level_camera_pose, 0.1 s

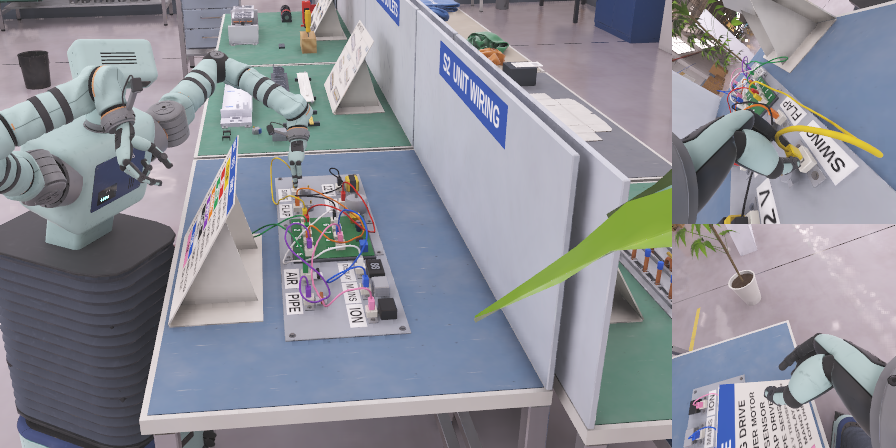R -339 535 1410, 80 60 4, -36 53 -76, 17, tips 13 19 104, 13 60 105, 6 36 62. L -125 816 2062, 0 100 -1, -9 1 100, 4, tips 13 -27 104, 14 -50 106, 6 -38 54. Base. Camera 1660, -1 42 91, 100 2 0
R415634602580560504464553424017t500500500i500500500m500500500 L469704765500600499491501600004t500500500i500500500m500500500 B500500500

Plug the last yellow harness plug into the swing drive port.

R415634603580560504464554424017t500499500m500500499 L469705766500600500492500600000t504467484i506531482
